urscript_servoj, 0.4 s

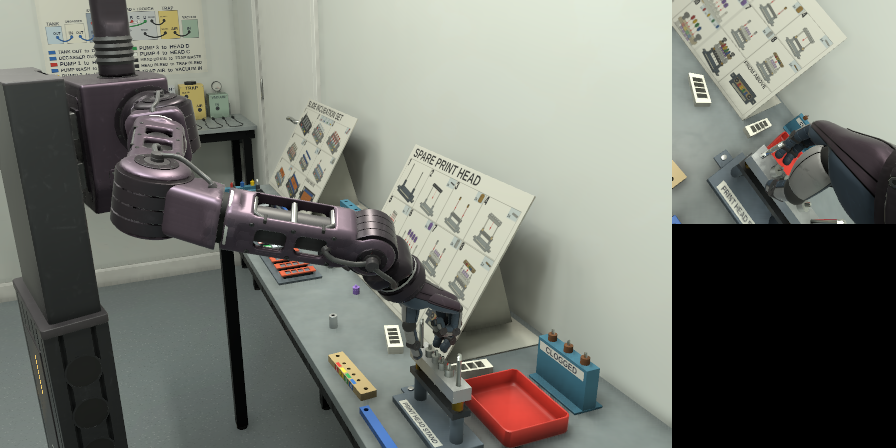R joints 97 119 -110 90 107 -42 -38, 251 -595 107, 1 -5 -100, 100 -5 1, 27, tips 13 19 105, 20 58 105, 6 59 105, -9 34 55, -18 33 49. Torso joints 723. Base. Camera -289 -1178 559, 53 79 -33, 82 -57 -3
servoj([1.6847, 2.0832, -1.9114, 1.5671, 1.8620, -0.7361, -0.6560])
rq_move(171)
set_thumb([0.013, 0.019, 0.105])
set_index([0.020, 0.058, 0.105])
set_middle([0.006, 0.059, 0.105])
set_ring([-0.009, 0.034, 0.055])
set_little([-0.018, 0.033, 0.049])
set_torso([0.723])
set_base([0.000, 0.000, 0.0000])

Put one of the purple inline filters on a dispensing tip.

servoj([1.6166, 2.1031, -1.7243, 1.6133, 1.8404, -0.8535, -0.5818])
set_index([0.020, 0.059, 0.105])
set_middle([0.005, 0.059, 0.105])
set_little([-0.018, 0.033, 0.050])
set_base([0.000, 0.000, -0.0002])
